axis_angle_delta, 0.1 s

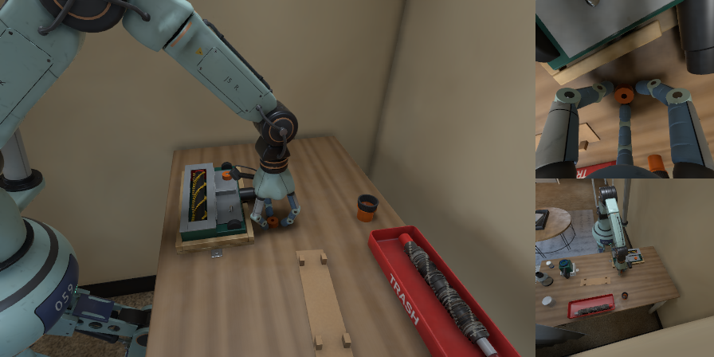R 488 127 17, -1 0 -100, 73 68 -1, 37, tips 0 -27 146, 23 13 146, -23 14 146. Base. Camera 455 -423 517, 3 82 -57, 100 -4 -1

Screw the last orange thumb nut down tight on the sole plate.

position: 0.0 0.0 0.0; gripper: 2.8; thumb: 0.0 0.4 0.0; index: -0.4 -0.2 0.0; middle: 0.4 -0.3 0.0
